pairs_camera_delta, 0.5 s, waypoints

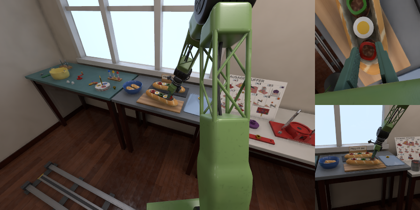R 95 -64 957, -27 61 75, 63 -48 61, 31. Base. Camera 620, 0 -79 -62

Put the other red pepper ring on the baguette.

position x=+0 y=+8 z=+6 grip=+15 | base forward=+0 left=+0 turn_left=+0.0
